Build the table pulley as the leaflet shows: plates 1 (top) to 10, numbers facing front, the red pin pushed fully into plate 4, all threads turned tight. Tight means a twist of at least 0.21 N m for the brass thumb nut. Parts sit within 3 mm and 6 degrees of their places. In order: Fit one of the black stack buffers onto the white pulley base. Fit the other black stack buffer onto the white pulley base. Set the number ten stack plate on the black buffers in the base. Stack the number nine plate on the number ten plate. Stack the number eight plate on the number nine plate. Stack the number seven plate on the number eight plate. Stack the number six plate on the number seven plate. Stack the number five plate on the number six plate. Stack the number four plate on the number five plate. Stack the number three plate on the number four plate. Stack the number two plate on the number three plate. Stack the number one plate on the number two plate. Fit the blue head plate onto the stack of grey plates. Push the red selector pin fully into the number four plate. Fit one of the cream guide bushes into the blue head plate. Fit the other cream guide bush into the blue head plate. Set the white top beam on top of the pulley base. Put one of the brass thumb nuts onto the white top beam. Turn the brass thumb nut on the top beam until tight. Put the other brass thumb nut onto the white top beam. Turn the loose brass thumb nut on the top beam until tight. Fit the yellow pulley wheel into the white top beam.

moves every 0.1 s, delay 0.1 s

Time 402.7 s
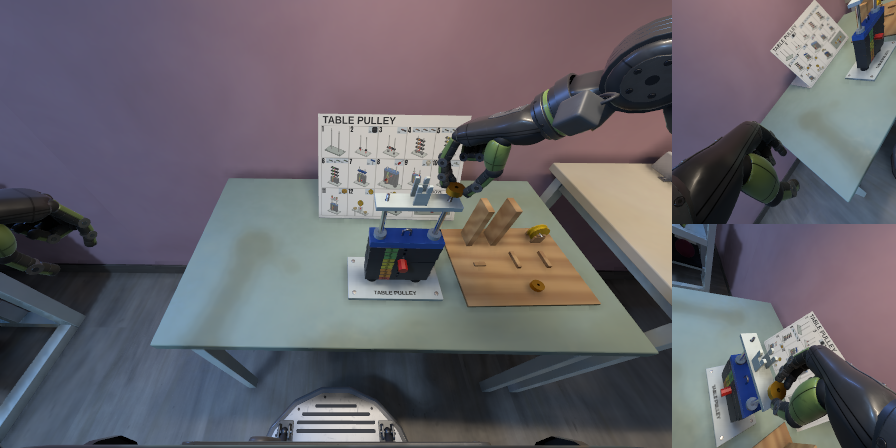C548 R552568333495600497434499575020t515527624i524563625m506560625r490543556l479542551e627543271 L402576305500600500458500409024t515480625i515426625m506457574r490460566l479461560e374532211 E500549

R501501500m500498499
hold
hold
R500501499500500499500t502515496i499491497m500495498r500500501l500500501
R499502499501500497500t502520494i498488496m500493497
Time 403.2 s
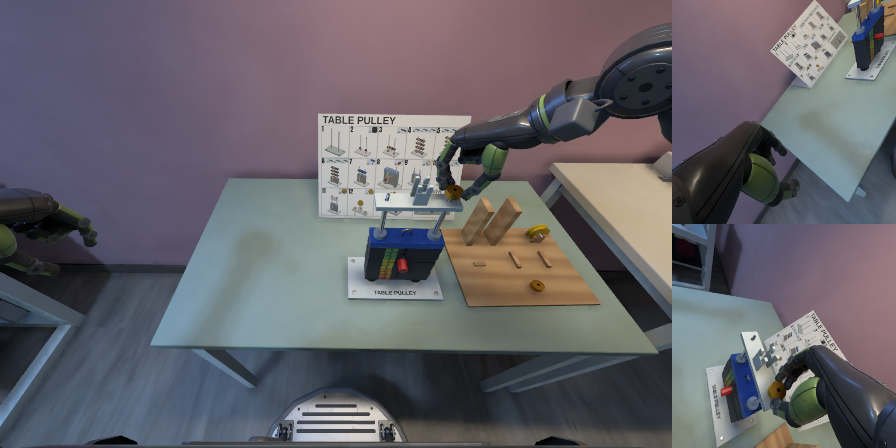C548 R552569333495600497434499575020t515527624i524564625m506560625r490543556l478542551e627544271 L402576305500600500458500409024t515480625i515426625m506457574r490460566l479461560e374532211 E500549

R499502499502500496500
R499502499501502496500t502519495i498488497r500500499
R499501499500511498500t503515496i499491498m500495498l500500499
R499500498500523499500t503514497
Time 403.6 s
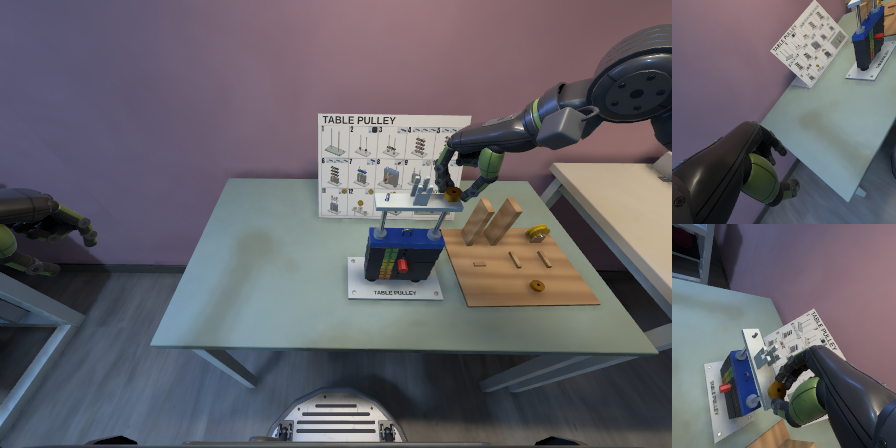C548 R552570333501600499436501577019t514528624i524563625m506560624r490543556l478542551e626543272 L402576305500600500458500409024t515480625i515426625m506457574r490460566l479461560e374532211 E500549

R500500498500536500500t504513497i499492498m500496499
R499500498500545500500t504511498i499493498m500496499e489484515
R499501499500551500500t504508498i499494498m500497499
R499501499500555499500t505506499i499495499m500498499r500500501l501500501
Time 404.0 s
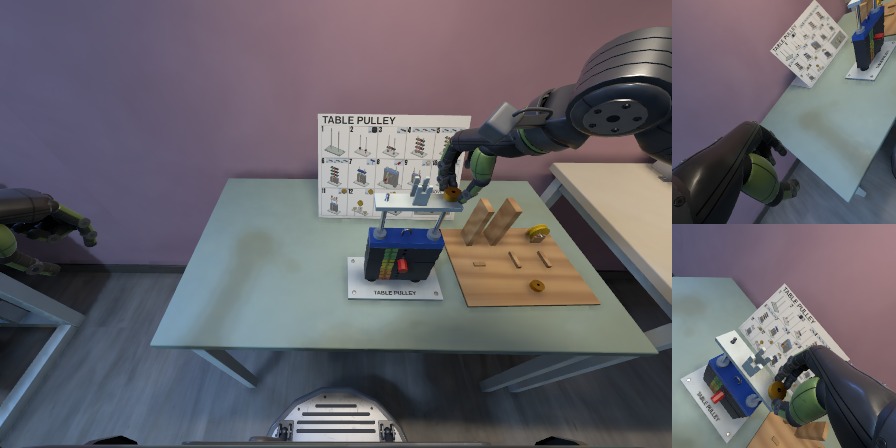C548 R552571332500600499487501599019t513528624i524563626m506561625r490543556l478542551e622537278 L401576305500600500458500409024t515480625i515426625m506457574r490460566l479461560e374532211 E500549

R498501500499555499500t505505499i499496499r500499502l501499502e465475537
R497501500500555500500t504504499i499497499m500499499e460460529
R498500500500546499500t502502500i500499500m500499500r499500500l499500500e463457518
R498500500500534499500t500500499i500501500m500500501r500501498l500500499e470465510
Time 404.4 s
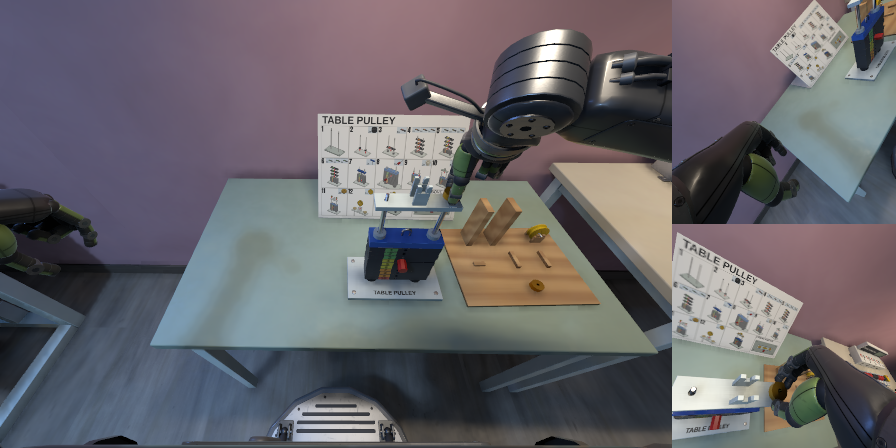C548 R551570332500600499555501584021t513526624i524563626m506562625r490542557l479541552e611527288 L401576305500600500458500409024t515480625i515426625m506457574r490460566l479461560e374532211 E500549

R499500501500511500500t500498500i500503500m500502500
R500500501500487500500t500496500i500505500m500503500l500501499
R501501500499467501500t501495500i500507500m500507499r500499502l500500501e524509481
R502500499499453501500t502497500i500505500m500507499r500498507l500499503
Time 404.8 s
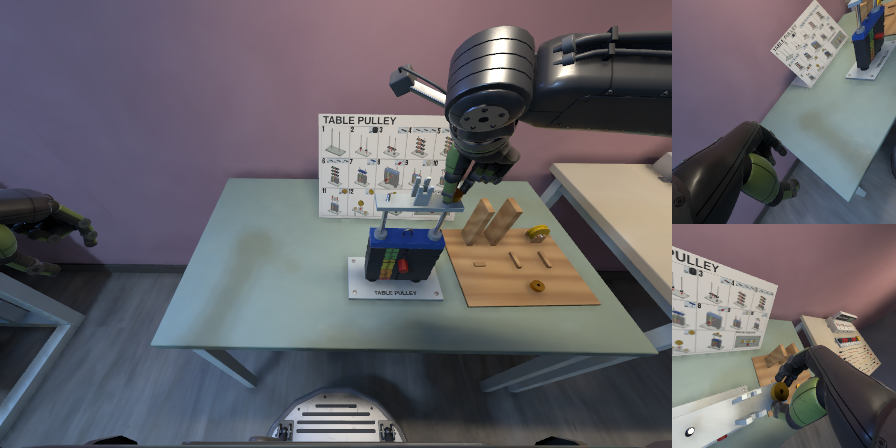C548 R552570332501600499569500572026t513524624i524566626m506565626r490543556l478541551e607520289 L402576305501600500458500409024t515480625i515426625m506457574r490460566l479461560e375532211 E500549

R502499499500446500500t502500500r500499505l501497505
R502499499501445500500m500501500r500499503l501498505e535527466
R501500500501447501500r500500502l501500502
R501499500500450501500t500501500l500500502
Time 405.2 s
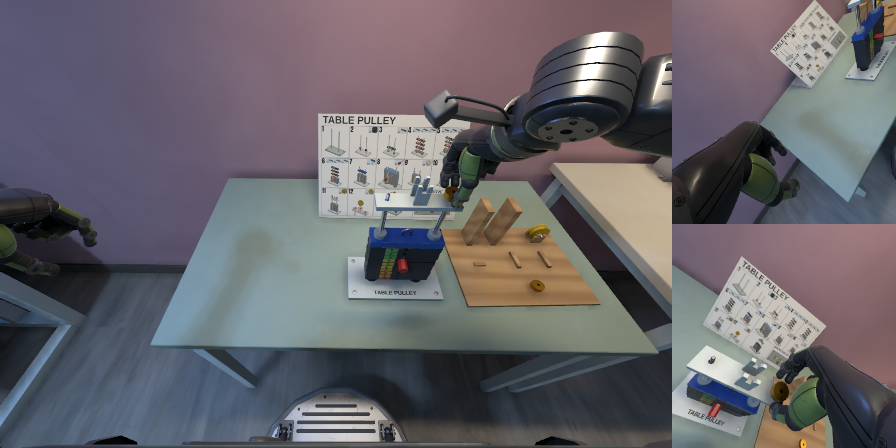C548 R551571332502600498501502600034t515522624i524571626m506572625r490541561l478539556e621529276 L402576305501600500458500409024t515480625i515426625m506457574r490460566l479461560e374532211 E500549

R501499501500456501500t500505500i499494500m500496500r500499505l500500503
R501499501500465501500m500495500
R501500501500483501500t500505500i500494500
R501500500500507501500t500499500i500496500m500495500
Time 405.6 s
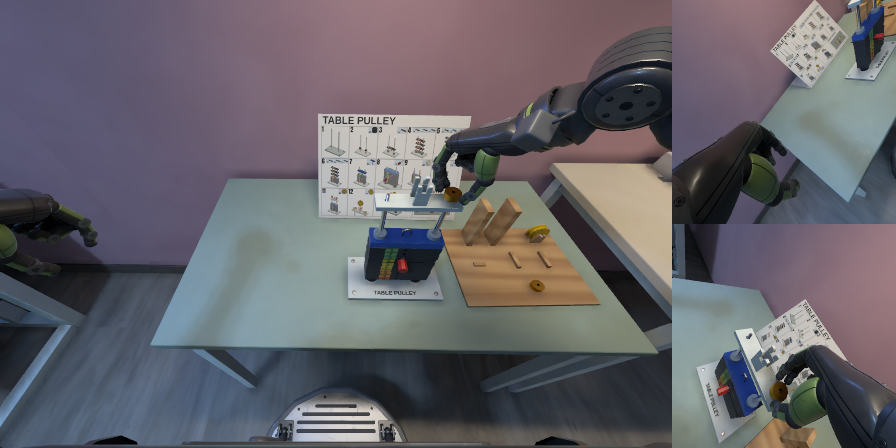C548 R551571332501600499438502579026t515526624i524566626m506567625r490540566l478539559e627537270 L402576305500600500458500409024t515480625i515426625m506457574r490460566l479461560e374532211 E500549

R500500500500527500500t500505499i500497499m500498499e497488501
R500500500500539499500t501516495i499492497m500494497r500500497l501500498
R500500500500546499500t502520494i498490497m500493497
R500500501500552500500l501501497
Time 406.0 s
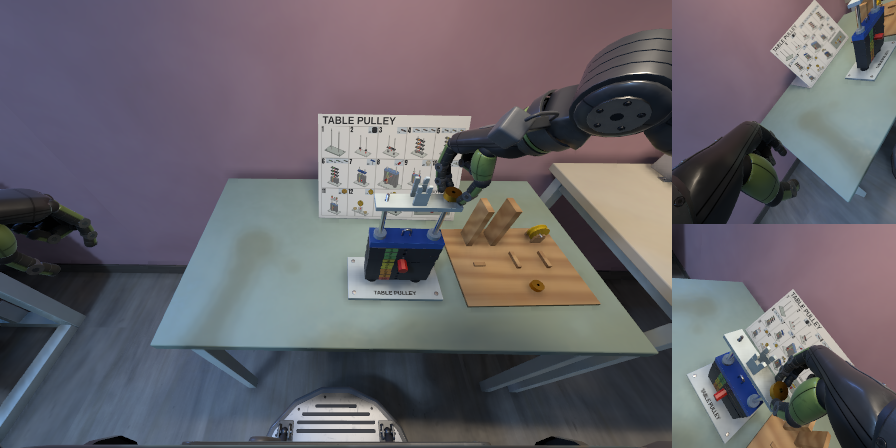C548 R551571332501600499468502595022t515528624i524564625m506565625r490540566l478539559e625533271 L402576305500600500458500409024t515480625i515426625m506457574r490460566l479461560e374532211 E500549

R500499501500554500500t503520494i498489497m499491497r500500497e468472532
R501499501500556500500t504523492i498488496m499490496l500500498
R500499501500552499500t502515495i499492497m500493497l500500499e460473530
R500499500500542499500t501504499i500499499m501499499r500500501l500500501e464472520
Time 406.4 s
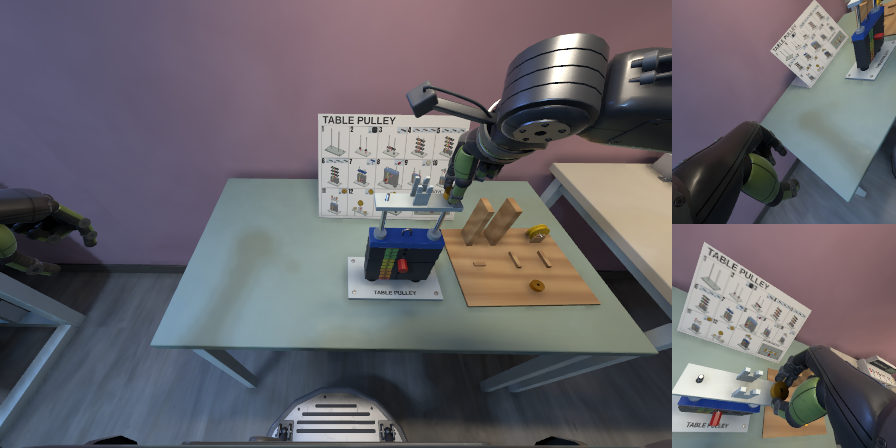C548 R551571332500600499545501590020t514528624i524563625m506564624r491540562l479540556e613523284 L402576305500600500458500409024t515480625i515426625m506457574r490460566l479461560e374532211 E500549

R500499500500526499500t500498500i500502500m501502500r500500502e475473506
R501499500500501500500t501496500i500504500m500504500e494484494
R501499500499478501500i499504500e515500485
R502500499499460501500
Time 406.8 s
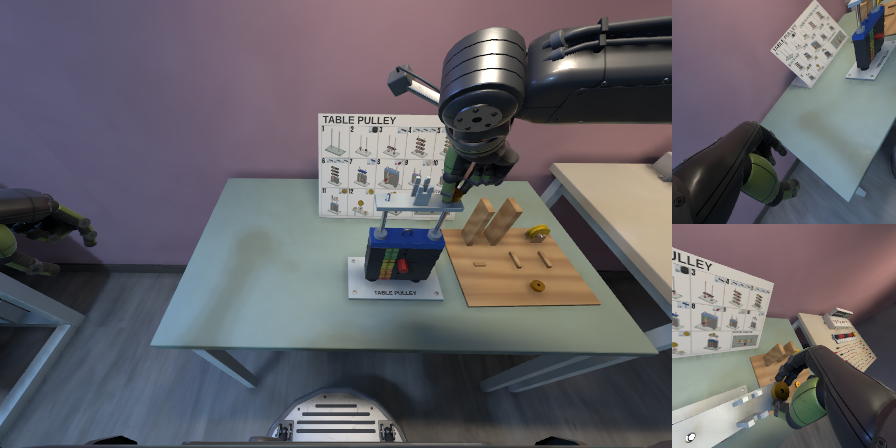C548 R552571332501600499570500571026t514526624i524565625m506568624r491540563l479540557e606513285 L402576305501600500458500409024t515480625i515426625m506457574r490460566l479461560e375532211 E500549

R502500499499449501500i500504500r500500501l500499501
R501499500500445501500t501499501m500501501r500500502
R501499500501446500500l500500502
R501500500501449500500l500500502
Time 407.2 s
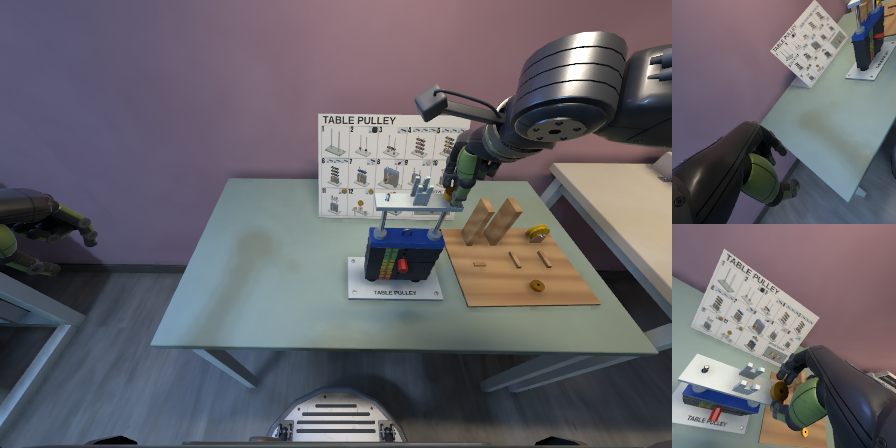C548 R551571332501600498503502600031t514524624i524570625m506569625r491540565l479539558e621526273 L402576305500600500458500409024t515480625i515426625m506457574r490460566l479461560e374532211 E500549

R501500500500452501500t500505500i500496500m500496500
R500499501500459501500m500495500
R501499501500470501500t500505500m500495500
R501499500500492501500t501500500i500496500m500496500
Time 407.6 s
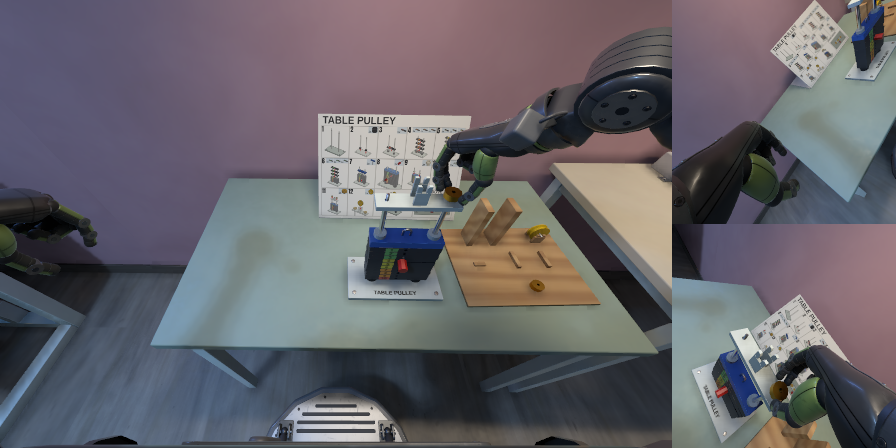C548 R551571332501600499442502581025t515526625i524567625m506566625r491540565l479539559e626534269 L402576305500600500458500409024t515480625i515426625m506457574r490460566l479461560e374532211 E500549

R500500500500515500500t500503499i499500500m500499499e499493499
R500500500500533500500t501513497i499496499m500495498r499501499l500500499
R500500500500543500500t502520494i499493498m500493497r500500497l501500497
R499499500500549500500t503520494i499492498m500492497e481474519
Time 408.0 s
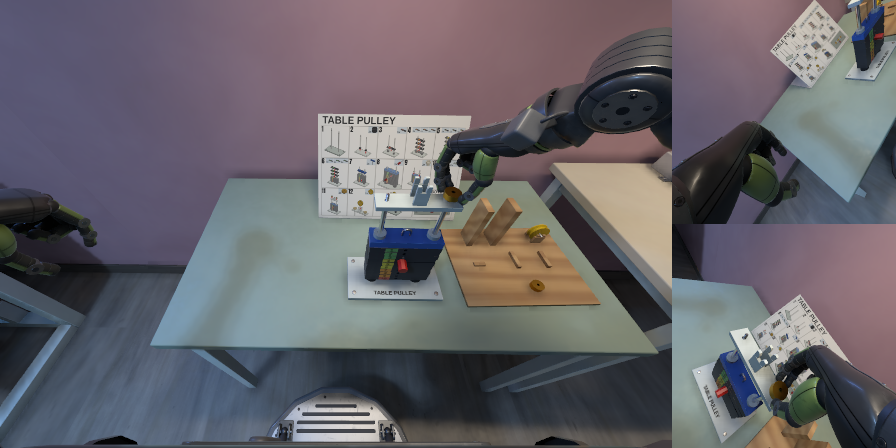C548 R552571332500600498467502594021t514528624i523565625m506564625r490540565l478539559e624530271 L401576305500600500458500409024t515480625i515426625m506457574r490460566l479461560e374532211 E500549

R499499501500553499500t504521493i499491497m499491496r500500497
R499499501500555499500t505521493i498490497r500500497l501500498
R499499502500555499500t505522493i499489497m499490496l500500498e457470534
R499499502500548499500t502511498i499495499m500495499r500500499l500500499
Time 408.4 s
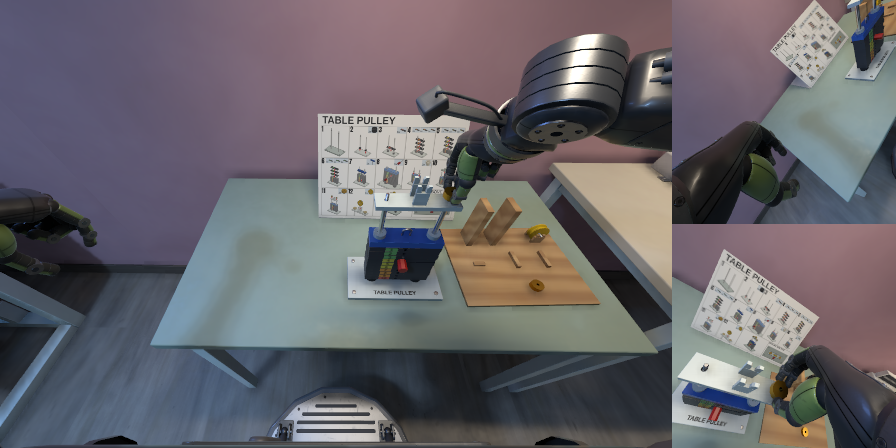C548 R552571332500600498533501594019t513529624i523564625m506563624r490540562l479539556e615520280 L402576305500600500458500409024t515480625i515426625m506457574r490460566l479461560e374532211 E500549

R499499502500538499500t500500499i500501500m501501500r500500502l500500501e467481520
R500499502500517499500t501498500i500503500m501503500r500500502e482484505
R500499501500492500500t502496500i500505500m501504500
R500500500500470500500t502498500i500504500e522506483
